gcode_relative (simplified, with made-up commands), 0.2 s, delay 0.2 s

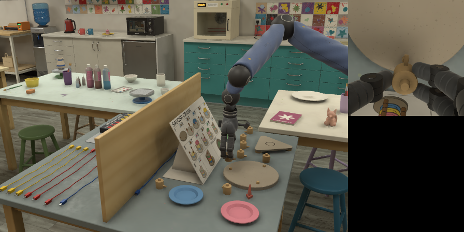R 684 93 97, 0 -1 -100, -15 99 -1, 23, tips 0 -28 176, 15 17 178, -15 20 178. Base. Camera 173 1440 786, 48 -81 -34, -87 -50 -2

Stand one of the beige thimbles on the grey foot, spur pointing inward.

G91 G1 X-2.9 Y-0.9 Z-4.8 A0.0 B0.0 C0.0 S8.9
